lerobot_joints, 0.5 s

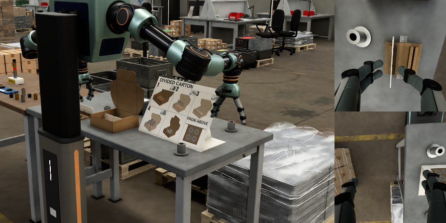R joints -11 67 109 65 -86 -73, 384 -466 1028, 0 0 -100, 0 100 0, 126, tips 0 -75 146, 12 74 147, -12 74 147. L joints -13 56 91 56 -73 0, 383 523 924, 8 0 -100, -100 1 -8, 30, tips 0 24 145, 12 -22 147, -12 -23 146. Torso joints 875. Base. Camera -1034 -1488 1548, 69 67 -28, 70 -72 1
{"right_j1.pos": -11.2, "right_j2.pos": 67.0, "right_j3.pos": 108.5, "right_j4.pos": 64.8, "right_j5.pos": -86.5, "right_j6.pos": -73.0, "right_grip.pos": 100, "right_thumb_x.pos": 0.0, "right_thumb_y.pos": -74.9, "right_thumb_z.pos": 145.6, "right_index_x.pos": 11.5, "right_index_y.pos": 73.6, "right_index_z.pos": 146.7, "right_middle_x.pos": -11.5, "right_middle_y.pos": 73.6, "right_middle_z.pos": 146.7, "left_j1.pos": -13.2, "left_j2.pos": 56.2, "left_j3.pos": 91.0, "left_j4.pos": 56.1, "left_j5.pos": -72.8, "left_j6.pos": 0.4, "left_grip.pos": 24, "left_thumb_x.pos": 0.0, "left_thumb_y.pos": 24.1, "left_thumb_z.pos": 145.1, "left_index_x.pos": 11.5, "left_index_y.pos": -22.5, "left_index_z.pos": 146.8, "left_middle_x.pos": -11.5, "left_middle_y.pos": -23.3, "left_middle_z.pos": 146.2, "t1.pos": 875.1, "forward.pos": 0.0, "left.pos": 0.0, "turn_left.pos": 0.0}

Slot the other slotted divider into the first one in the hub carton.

{"right_j1.pos": -11.2, "right_j2.pos": 66.9, "right_j3.pos": 108.5, "right_j4.pos": 64.8, "right_j5.pos": -86.5, "right_j6.pos": -73.0, "right_grip.pos": 100, "right_thumb_x.pos": 0.0, "right_thumb_y.pos": -74.9, "right_thumb_z.pos": 145.6, "right_index_x.pos": 11.5, "right_index_y.pos": 73.6, "right_index_z.pos": 146.8, "right_middle_x.pos": -11.5, "right_middle_y.pos": 73.6, "right_middle_z.pos": 146.8, "left_j1.pos": -11.7, "left_j2.pos": 53.7, "left_j3.pos": 88.8, "left_j4.pos": 49.4, "left_j5.pos": -73.3, "left_j6.pos": -0.5, "left_grip.pos": 15, "left_thumb_x.pos": 0.0, "left_thumb_y.pos": 20.1, "left_thumb_z.pos": 146.1, "left_index_x.pos": 11.5, "left_index_y.pos": -16.5, "left_index_z.pos": 146.8, "left_middle_x.pos": -11.5, "left_middle_y.pos": -14.3, "left_middle_z.pos": 147.2, "t1.pos": 875.1, "forward.pos": 0.0, "left.pos": -0.1, "turn_left.pos": 0.0}
